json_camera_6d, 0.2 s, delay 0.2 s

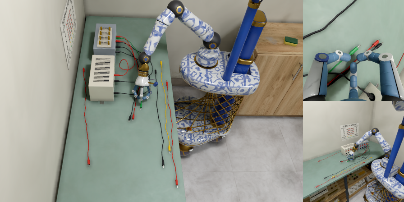R -61 -7 1794, -9 95 30, -87 7 -48, 17, tips 0 -16 132, 15 8 132, -14 8 133. Base. Camera 1397, 7 -65 -76
{"arm": {"position": [-0.061, -0.007, 1.794], "rotation": [0.480, 0.301, -0.824, -0.873, 0.071, -0.482], "gripper": 0.017, "thumb": [0.000, -0.016, 0.132], "index": [0.015, 0.008, 0.132], "middle": [-0.014, 0.008, 0.133]}, "base": [0.000, 0.000, 0.000]}

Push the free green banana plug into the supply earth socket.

{"arm": {"position": [-0.065, 0.022, 1.810], "rotation": [0.489, 0.304, -0.817, -0.868, 0.075, -0.491], "gripper": 0.015, "thumb": [0.000, -0.018, 0.132], "index": [0.014, 0.008, 0.133], "middle": [-0.013, 0.008, 0.133]}, "base": [0.000, 0.000, 0.000]}
